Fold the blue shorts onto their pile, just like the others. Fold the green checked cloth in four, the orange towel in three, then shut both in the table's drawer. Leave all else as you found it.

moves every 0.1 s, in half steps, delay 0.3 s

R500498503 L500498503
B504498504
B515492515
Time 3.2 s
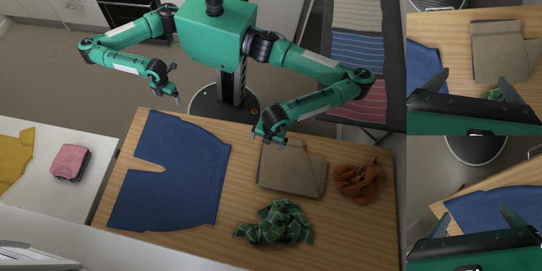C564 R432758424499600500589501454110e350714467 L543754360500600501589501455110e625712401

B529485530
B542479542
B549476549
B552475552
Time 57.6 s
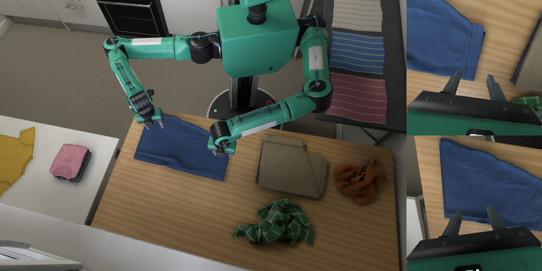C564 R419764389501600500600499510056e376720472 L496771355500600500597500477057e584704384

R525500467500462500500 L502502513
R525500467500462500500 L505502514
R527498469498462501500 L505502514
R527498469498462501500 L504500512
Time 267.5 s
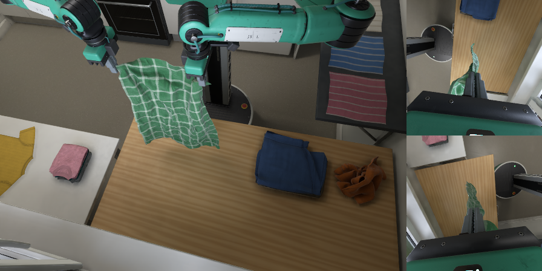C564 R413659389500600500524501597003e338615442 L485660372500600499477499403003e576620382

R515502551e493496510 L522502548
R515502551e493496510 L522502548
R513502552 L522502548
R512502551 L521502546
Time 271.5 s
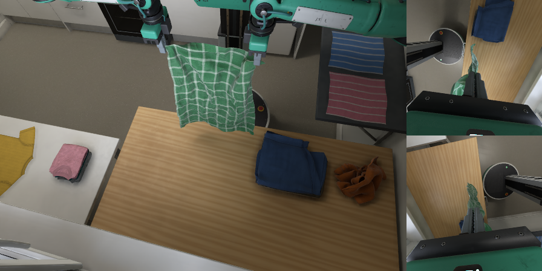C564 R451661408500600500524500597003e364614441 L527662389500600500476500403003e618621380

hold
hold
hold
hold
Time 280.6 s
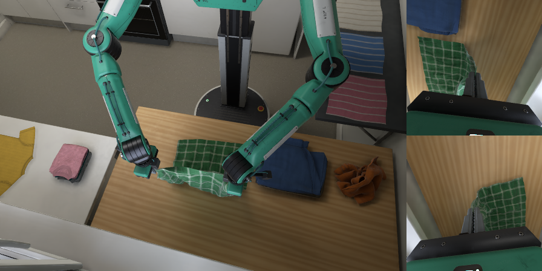C564 R429737326500600500523500597003e402654412 L509737310500600500476500403003e574656372

R508500521491498501500e463496514 L517512534491498501500e541502502
R509488547487496502500e419486528 L519504550488496501500
R515486558487496502500 L516500557487496502500
R516490563488496501500 L516502560488496504500
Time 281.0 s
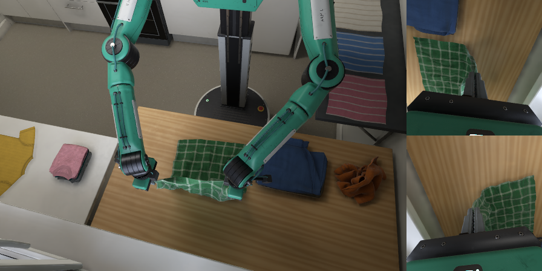C564 R428743318500600500523500597003e415658407 L510742309500600500477499403003e574658373

R518496559490496500500 L518504559490498503500
R516504557491496501500 L517508554490498503500
R515510558491498501500 L516512553490498503500
R515512558491498501500e467500526 L514514554491496501500
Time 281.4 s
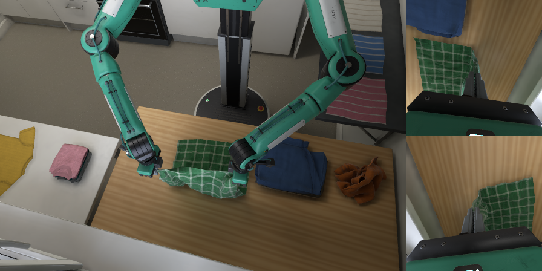C564 R430741328498600490520510597003e397654415 L513743320498600490480490403003e588658374

R515514558491498501500 L513514552491498501500
R514518557491496501500 L513518552491498501500
R512522555491498501500 L513522552491498501500
R514524554488498501500 L513522549491498501500
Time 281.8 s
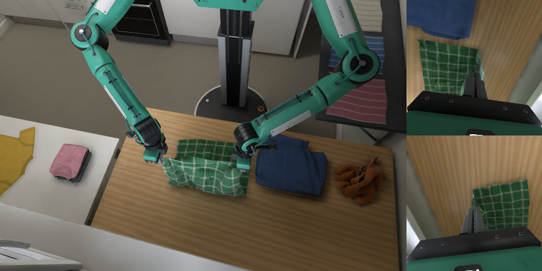C564 R434743340497599483519517597003e387654422 L517745331497598483482483403003e598659377

R513524552488498501500 L512524548490498503500e519514513
R513528552490498503500 L512528548490498503500e517516513
R512530551490498503500 L509530547490500503500
R511534549488498501500 L510534545490500503500
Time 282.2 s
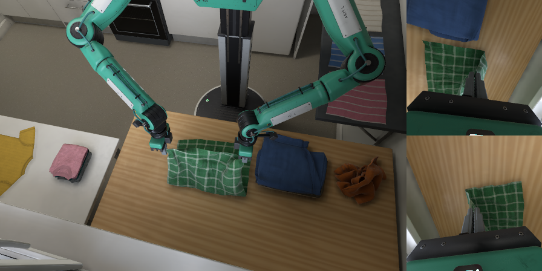C564 R436747351496597476517524596003e381656428 L519749341496597476483476404003e604662381

R510534545490500500500e494522519 L512536543488500501500
R510538545491500501500 L512538543488500501500
R509538543490498503500 L509538540490498503500
R510542542488498501500 L510542537491498501500
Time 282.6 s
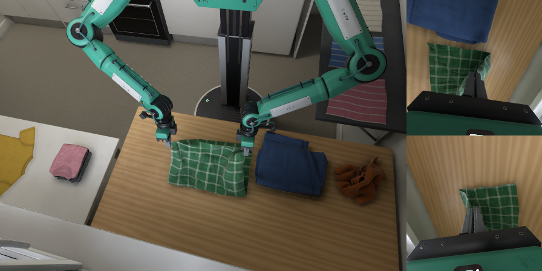C564 R438754361495595469515532594003e378661433 L521756351495595469485468406003e608666384

R509542540488500501500 L510542537491500501500
R508544539491500501500 L508544536491500501500
R508546536491498501500 L507546534491498501500
R508548531491498501500 L506548533491498501500
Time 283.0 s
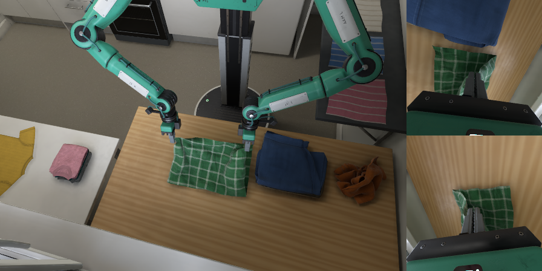C564 R440763370495592462514539591003e377666438 L523764359494592462486461409003e609673389

R508550531491498501500e512532516 L507548530491498501500e491530519
R507550530491498501500 L507548530491498501500e488530518
R507550527493498500500 L505550528491500501500
R507552527493500500500 L507550527493500500500
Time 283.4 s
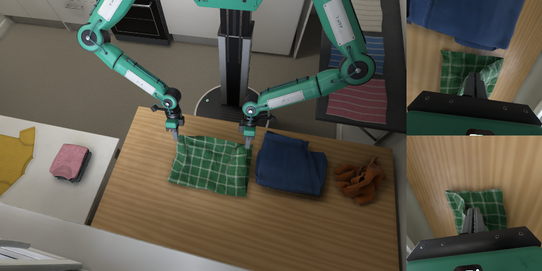C564 R442773377494590456513545589003e378674443 L525774366494590456487456411003e609680393

R506550525493500500500 L508548524493500500500
R506546523494500502500 L506546523494500502500
R506540518494500502500 L504542519496500501500
R505532514 L502530513496500501500
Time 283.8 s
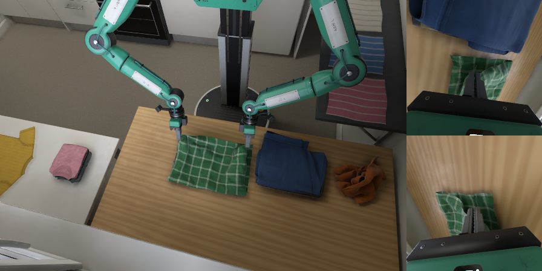C564 R443784382494587451512549586003e381682447 L526785371493587451488451414003e607687398

R501522509497500500500 L503520508
R499510506 L504510505
hold
hold
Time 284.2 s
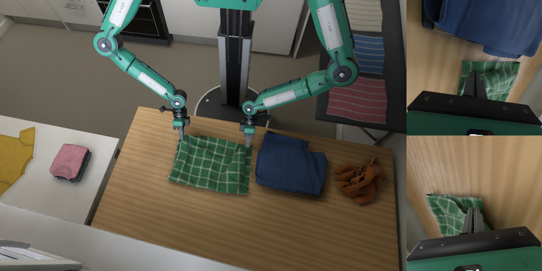C564 R444793386493585448511553584003e384688451 L527794375493585448488447416003e605692402

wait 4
L500498500
hold
hold
hold
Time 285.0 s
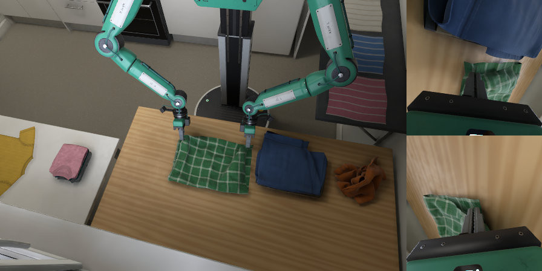C564 R444794386493585447512553584003e385689451 L527795376493585448488447416003e605693403

R497504502498500501500 L504504505
R494508505 L504508509498500501500
R492510506498500501500 L505510511496500501500
R492508506497498502500 L504510509
L503506508e493502497
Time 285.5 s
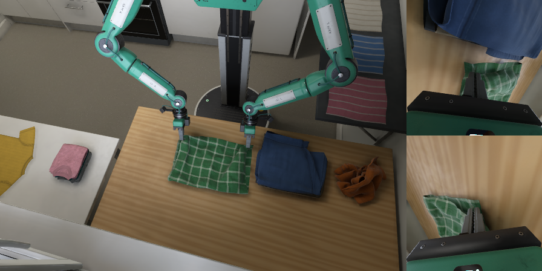C564 R443795387493585447511553584003e385689451 L527796376493585447489447416003e605693403

hold
hold
hold
hold
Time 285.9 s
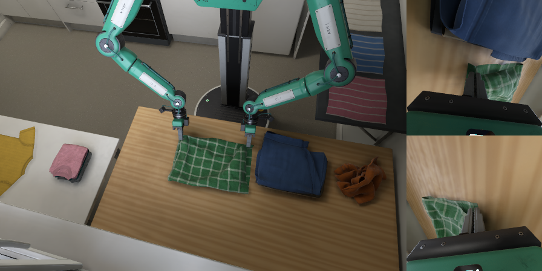C564 R442797387493584446510554583003e385690453 L528798377493584446489445417003e605694404

R501498502499502498520 L500498503500498500519
hold
R498498501
R498498501e500494493
hold
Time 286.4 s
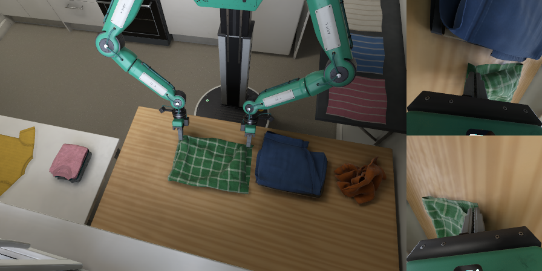C564 R442797387493584446511554583011e385691453 L528798377493584446489446417005e605694404

hold
hold
R502492506 L502492506
R502486513 L503486510
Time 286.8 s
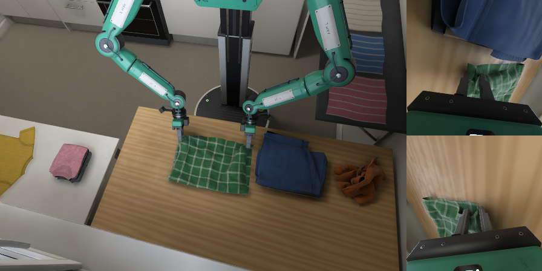C564 R442797387493584446511555583023e385690452 L528798377493584446489446417022e605694404

R503478518 L503478515
R504472519 L504470519
R506464518502498499500 L504464519501500502500
R504460516504498499500 L503462518503500500500
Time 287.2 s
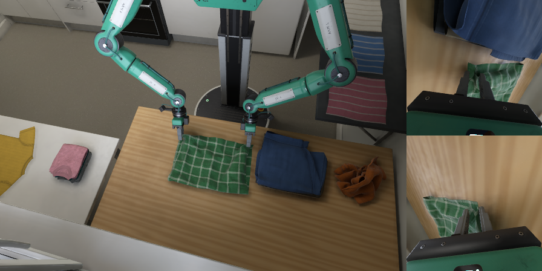C564 R442795389493584446511555583023e384690453 L528796378493584446489446417022e605694404

R502458516504500499500 L502460516504500499500
R503460515506500498500 L501460514506500498500
R502460513509500499500 L499460513509500499500
R504460509512500499500e486470483 L499460513512500499500e509474481
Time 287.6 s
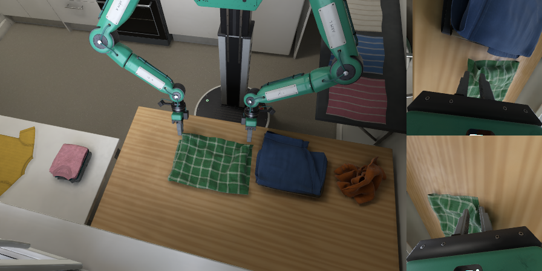C564 R443787392494585447511553584023e380686454 L529789382493585447489447416022e609692404

R503462508512500499500e487470482 L500464510512500499500
R501466504510500500500e488472484 L497468507510500497500
R501476504509500499500 L499476506509500499500
R501482504506500498500 L500482503
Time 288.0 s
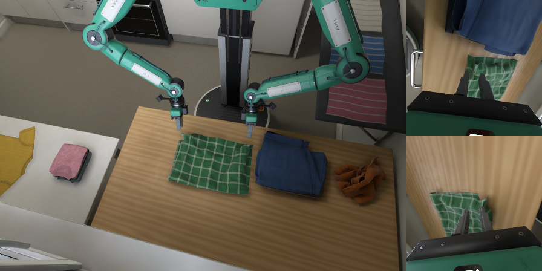C564 R444779394494588453511547587023e376681453 L528780384494588453489453413022e612688402

L501490504503500500500
L500496503
R501498502
hold
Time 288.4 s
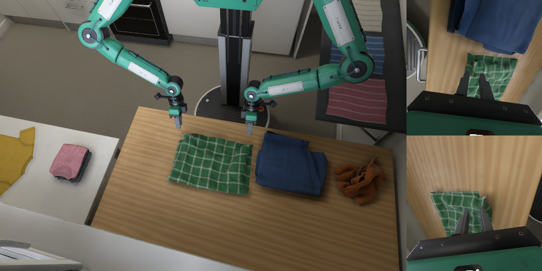C564 R444775395495591458512542590023e374677451 L528776385494590458489457410022e613684399

hold
L501498502
hold
Re498504497 Le501504494
hold
R498496501e493510497 Le504512495
Re493510497 Le504512495
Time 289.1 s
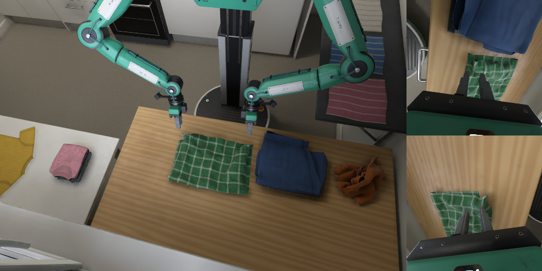C564 R444775395495591458512542590023e374677451 L528776385494591458489458410022e613684399

Re493514497 L500498503e505516494
Re493514497 Le505514494
Re493516497 Le506518495
Re493518497 L501496502e506520495
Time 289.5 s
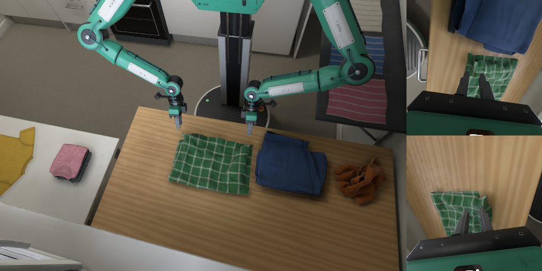C564 R444774395495591458512542590023e373678451 L528776385494591458489458410022e614686398

Re492520499 Le507520493
Re490522497 Le507522493
Re490520497 Le507524493
Re490522497 Le507524493
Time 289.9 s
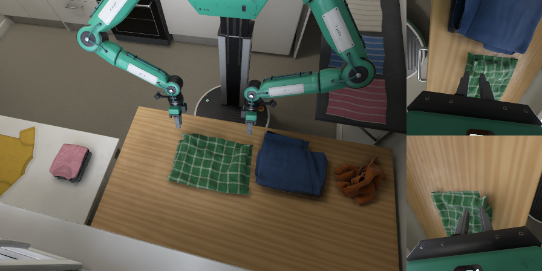C564 R444774395495591458512542590023e371681451 L528776385494591458489458410022e616690398

Re490524497 Le507526493
Re490524497 Le507528493
Re490524497 Le506526491
Re492524499 Le504526492
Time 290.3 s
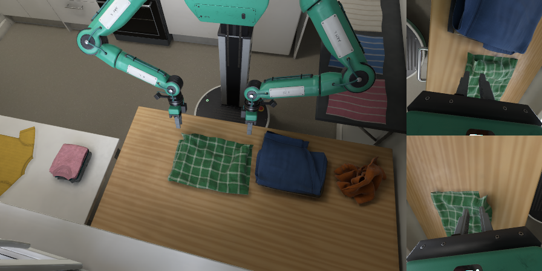C564 R444774395495591458512542590023e369686451 L528776385494591458489458410022e618695396

Re493524497 Le504526492
Re493524497 Le504526492
Re493524497 Le504526492
Re493524497 Le504526492
